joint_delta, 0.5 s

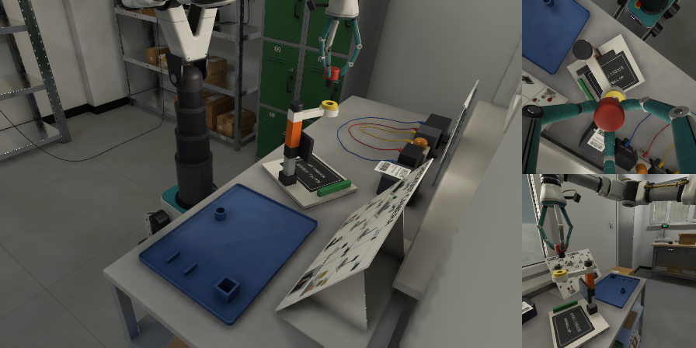R joints 99 12 -84 72 -85 100 142, 548 73 1115, 0 1 -100, -16 99 1, 35, tips 0 -24 199, 21 12 199, -21 13 199. Torso joints 397. Base. Camera 995 -804 1407, -50 65 -56, 77 64 6

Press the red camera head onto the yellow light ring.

R477482487491481471504485t500514496i480487493m518489493 B500500500
